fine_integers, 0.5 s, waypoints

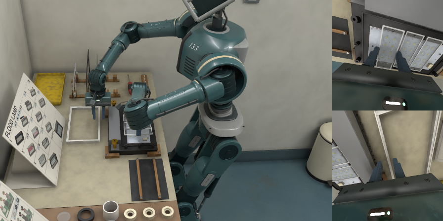R 488 -98 61, 0 0 -100, 100 -1 0, 30. L 315 7 64, 1 1 -100, 0 -100 -1, 49. Base. Camera 428 1299 1124, -14 -79 -59, -99 13 7
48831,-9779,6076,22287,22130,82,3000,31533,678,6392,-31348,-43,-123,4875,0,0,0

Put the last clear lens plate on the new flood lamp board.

48818,-9768,6063,22287,22130,82,3000,31446,571,5889,-31347,-44,-121,3680,5,2,-2
